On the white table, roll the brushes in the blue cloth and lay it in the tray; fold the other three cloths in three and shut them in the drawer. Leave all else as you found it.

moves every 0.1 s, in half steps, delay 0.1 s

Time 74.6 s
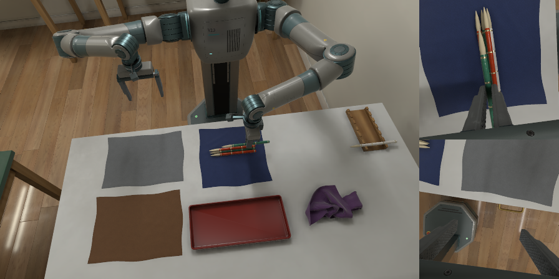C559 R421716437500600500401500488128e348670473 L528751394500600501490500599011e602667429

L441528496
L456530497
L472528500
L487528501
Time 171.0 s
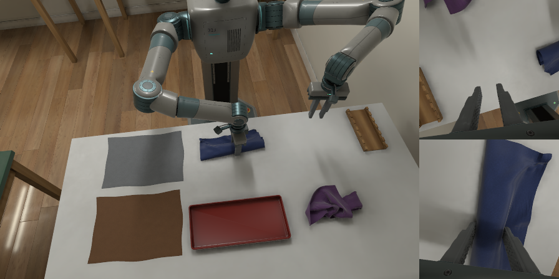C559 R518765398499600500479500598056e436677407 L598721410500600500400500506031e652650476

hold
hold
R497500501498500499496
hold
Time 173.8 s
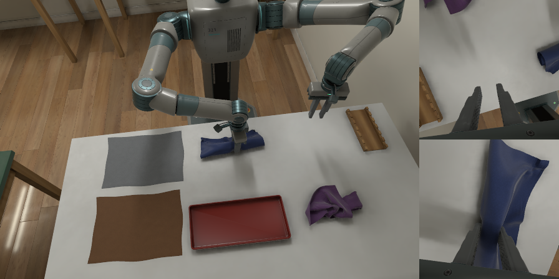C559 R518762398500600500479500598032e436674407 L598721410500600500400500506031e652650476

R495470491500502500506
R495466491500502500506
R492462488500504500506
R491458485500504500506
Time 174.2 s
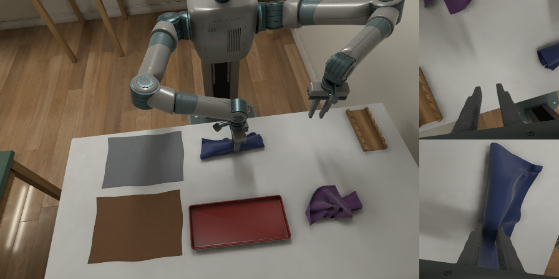C559 R517757396500600500480500598024e435672408 L598721410500600500400500506031e652650476

R490456481500506500506
R490456481500506500506
R490458481500506500506
R491464485500504500506e499480504
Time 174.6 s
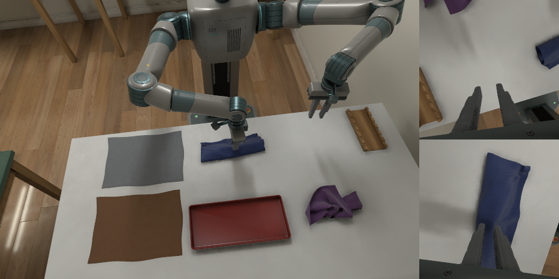C559 R516750393500600500483500599016e433668408 L598721410500600500400500506031e652650476

R495476491500502500506
R496488499500500500506
R497496501500500500506
R497498501498500499506
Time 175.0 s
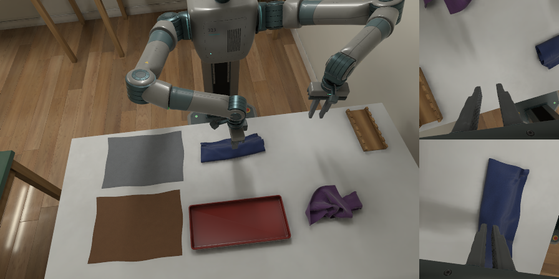C559 R516748392500600500484500599008e433666409 L598721410500600500400500506031e652650476

R497498501498500499506
R497498501500500500506
R499498502500500500506
R499498502500500500506
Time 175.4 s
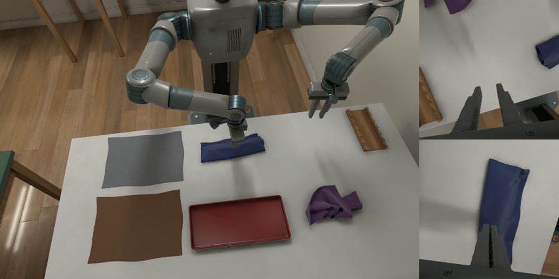C559 R516748392500600500484500599000e433666409 L598721410500600500400500506031e652650476

R497498503500500500490 L495500502500502500500
R490498504 L486506503500510500500
R484500507 L476514506500520500497
R482500508 L469520507500528500500
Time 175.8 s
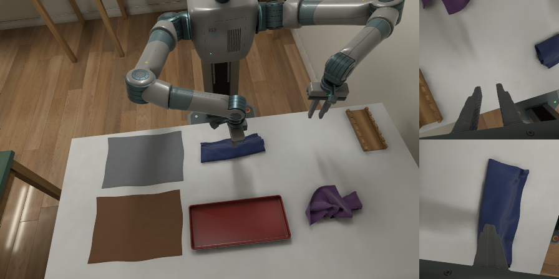C559 R515748392500600500484500599000e432666409 L596722410500600500400500510030e652651475

R479500509 L465522507500532500496
R477500508500498500500 L460526508500536500500
R475500509 L458530509500540500500
R472500510 L453532509498544499500
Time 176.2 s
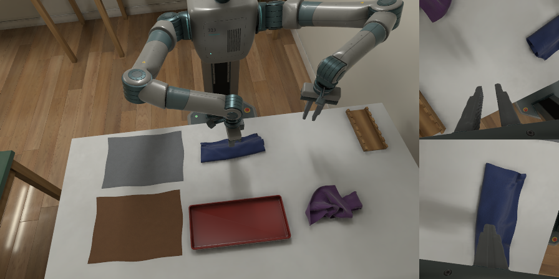C559 R512748393500600500483500599000e429666409 L591726411500600500404500529026e650653472

R471500512 L451534508500546500496e484510470
R469502513 L449534510500546500500
R471502514500498500500 L447536509500548500500
R471502514 L442538509500548500500
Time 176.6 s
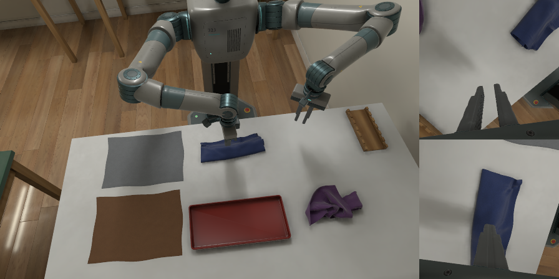C559 R507748395500600500483500599000e425666410 L583732412500600500415500552022e647654467

R469502513 L442538509500546500496
R469502513500498500500 L441538508500546500500
R471502514 L439538508500544500497
R471502514 L439538508499542502500e466514456
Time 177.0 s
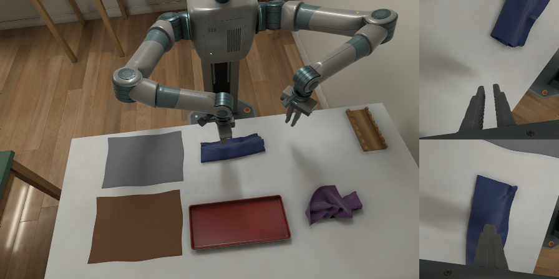C559 R503749397500600500482500598000e420667411 L574738413500600500431500572015e643657460

R472504515500498500500 L434540508499538502497
R472508515 L428540508497536501500
R471512519 L418542506498536499497
R470518520500498500500 L404544502500538500500
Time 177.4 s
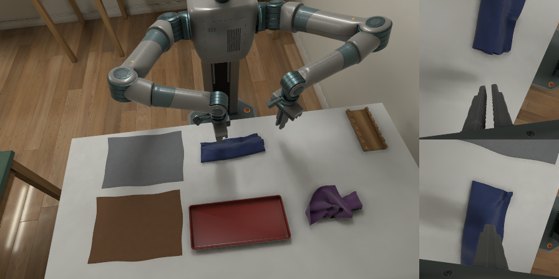C559 R499750399500600500481500598000e416667412 L563745414500600500447500585008e636659453

R468524521 L395546503500538500500e420522427
R468528521500498500500 L389546503500536500500e413524426
R470532522 L392546502499534502493e411524432
R472532521500498500500 L398544502499530502500
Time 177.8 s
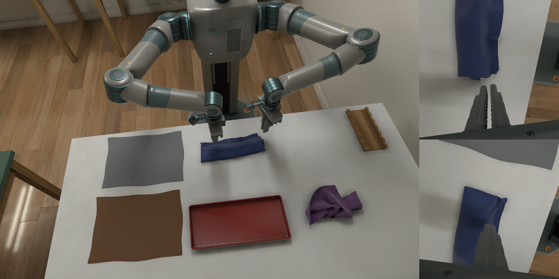C559 R494755402500600500480500598000e411670413 L546753414500600500466500594000e623662441

R477532519 L410542503499526502500
R483530515 L432538503499520502500
R489526511 L454534503
R493524506 L475528503
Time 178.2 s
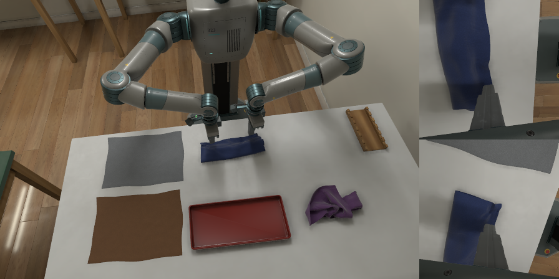C559 R491759404500600500479500598000e409672414 L535759414500600500477500597000e614665435

R498522506 L488524502498504499500
R499520504e501510498 L497520501498502499500
R501518503e503510497 L499518502
R502516501e503508497 L499516502
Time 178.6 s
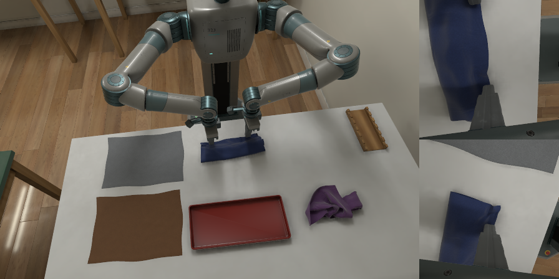C559 R490763404500600500479500598000e408675414 L532763414500600500479500598000e611669432

R502514501e503510497 L501514503
R499512502e501512498 L501512503
R499510502e498508499 L501508503
hold
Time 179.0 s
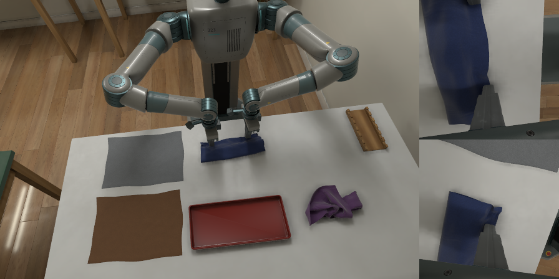C559 R490765404500600500479500598000e409676413 L533765414500600500479500598000e611670432

hold
L500502500
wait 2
R500504506 L500502504
R498504510 L499502508
R497504514 L497500512
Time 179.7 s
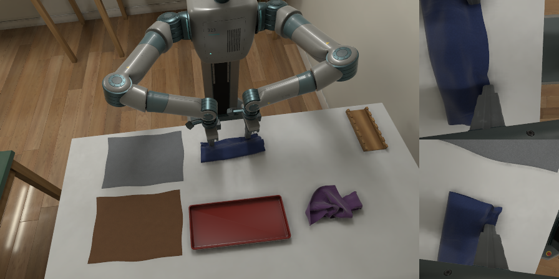C559 R490765404500600500479500598000e409675413 L533765414500600499479501598000e611670432

R496504516 L496500516
R495504517 L497500518
R496504520 L497502518
R496504522 L497502518
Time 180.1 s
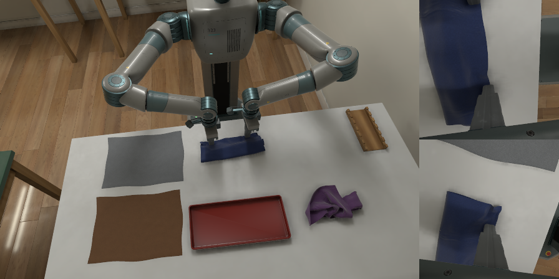C559 R490765406500600499479501598000e408675414 L532765416500600499479501598000e611670432

R496504522 L496502520
R496504522 L496500520
R496504520 L496500520
R496504520 L497500518
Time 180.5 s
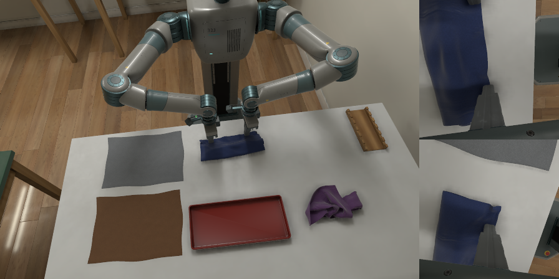C559 R489765409500600499479501598000e407675414 L532765418500600499479501598000e610670432

R495504517 L497500518
R496504516 L498502516e496496499
R497504514
L499500508
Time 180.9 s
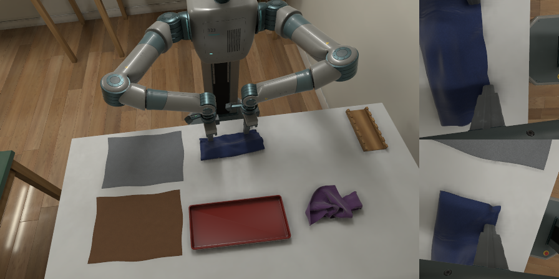C559 R489765411500600499479501598000e407675414 L531765420500600499479501598000e610669432

hold
hold
hold
hold
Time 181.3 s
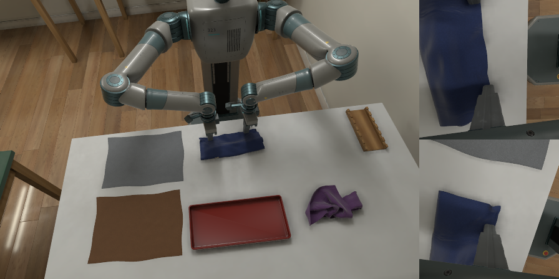C559 R488765411500600499479501598000e407675414 L531765421500600499479501598000e610669432

hold
hold
R499496504502498501510 L501492503500500500510
R497486501502498501509 L503482499500500500509
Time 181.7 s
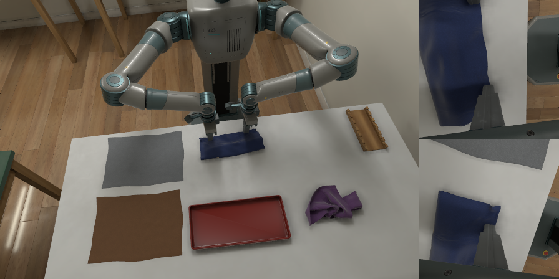C559 R488765412500600500479500598009e407675414 L531765421500600499479501598011e610669432

R495474496 L505470498
R495462491500500500506 L507464494500500500506
R495462491 L509462493
R494466489500500500516 L512466492500500500510
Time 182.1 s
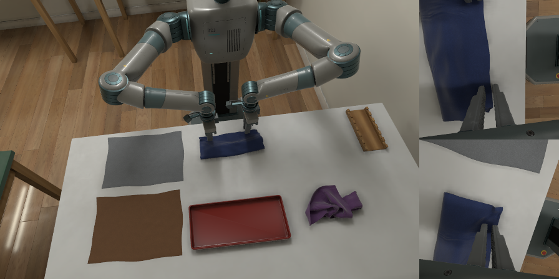C559 R488761410500600500479500598015e405673415 L532761420500600499479500598016e611666433

R492474482 L516474487
R491478475500500500515 L521480480500500500516
R489482463 L526484472
R488484454498500499514e494492504 L532484463500500500516
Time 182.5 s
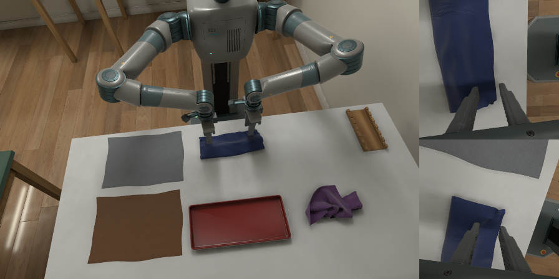C559 R486758407500600500479500598040e404671416 L534757418500600500479500598042e613664434

R486486449 L536486458
R485488446500500500512 L539488457500500500512
R486492449 L535492460
R488496454500500500508 L532496463500500500510
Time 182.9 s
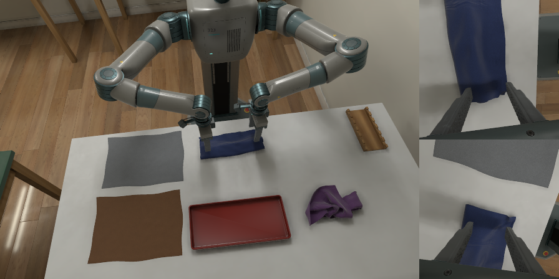C559 R484755398500600500479500598066e403670417 L541755410500600500479500598070e618665437

R491502464 L526502467
R492510471498500499505 L521510474498500499504
R494518478 L516518481e503510499
R497524486 L512524487
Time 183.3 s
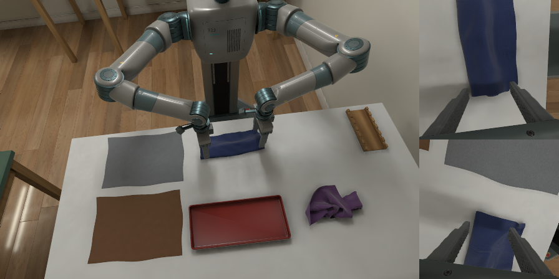C559 R483757392500600500479500598079e403672416 L544757405500600500479500598084e620666438

R499526491 L506526491
R499528497 L503528497
R500530500 L502530501
R499530502 L501530503
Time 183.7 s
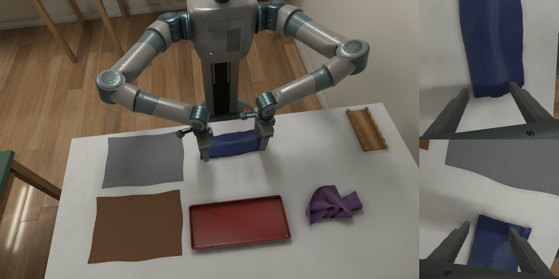C559 R482762391500600500479500598079e403675416 L545761404500600500479500598084e619668437

R499526502 L499526502
R499522502 L499520502
L499512502
R501506503 L499506502
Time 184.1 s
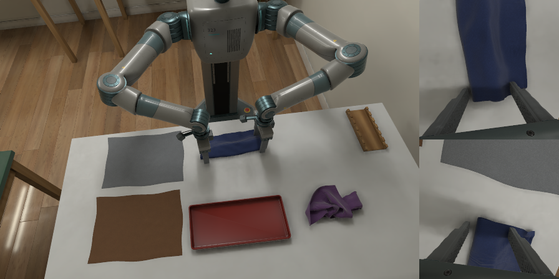C559 R482765391500600500479500598079e403677416 L545765404500600500479500598084e619670437

hold
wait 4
L502498501
L504500501
hold
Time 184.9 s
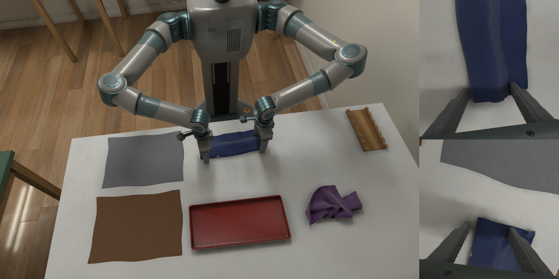C559 R482765391500600500478500598079e403677415 L545765404500600500479500598084e619671437

hold
hold
R501502503500502500492 L501500503500500500491
hold
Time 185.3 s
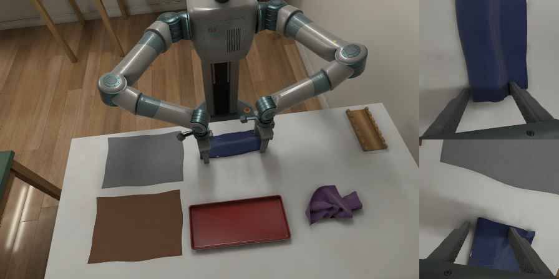C559 R482765391500600500479500598075e403677415 L545765404500600500479500598075e619671437

hold
hold
R499502502498500499491 L500498500500500500490
L500498500500500500491
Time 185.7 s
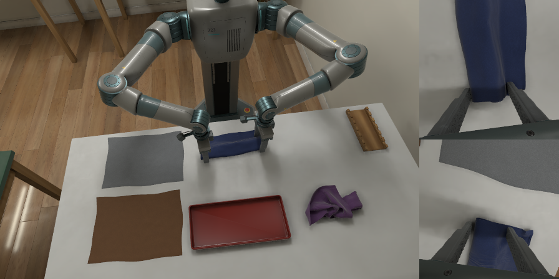C559 R482765391500600501479499598062e404677415 L545765404500600500479500598065e620671437

hold
hold
hold
hold
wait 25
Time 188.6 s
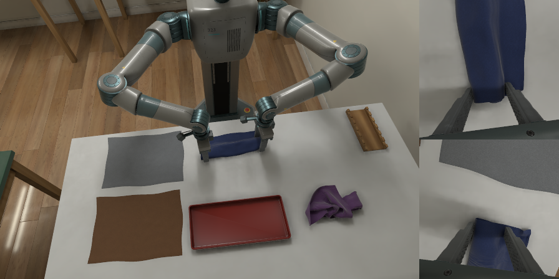C559 R482765391500600500479500598062e403677415 L545765404500600500479500598066e619671437

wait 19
R500502500500500500490 L499500502500500500490
hold
hold
hold
R501502503
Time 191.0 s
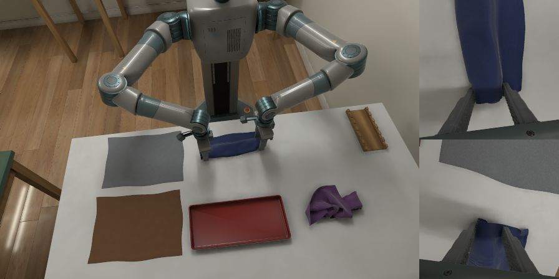C559 R482765391500600501479499598053e403677415 L545765404500600500479500598056e619671437

R501502503498500499490 L501498503499500502490
R501502503498500499490
hold
hold
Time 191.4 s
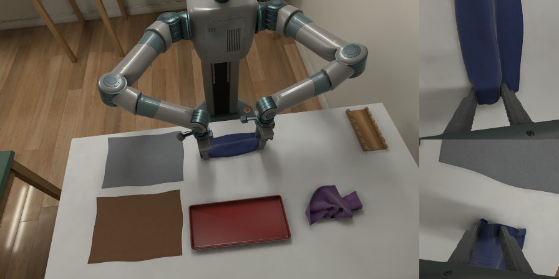C559 R482765391500600501479499598043e403677415 L545765404499600500479500598046e620671437

hold
R500502500498500499490 L499500502498500499490
R500502500498500499490 L499500502500500500490
hold
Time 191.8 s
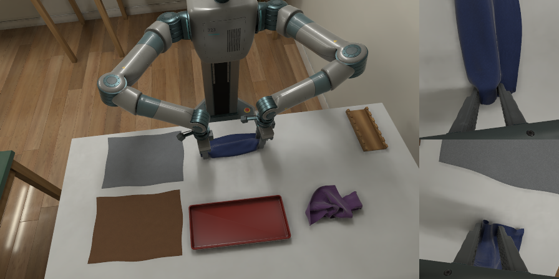C559 R482765391500600500479500598033e403677415 L545765404499600500479500598036e620671437

hold
hold
hold
R499502502499500502492 L500498500498500499490
L500498500498500499490
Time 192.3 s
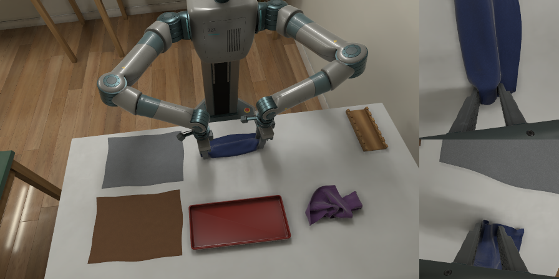C559 R482765391501600500479500598033e403677415 L545765404499600500479500598026e620672437

hold
hold
R499502502500500500490 L501500503500500500491
R499502502500500500490
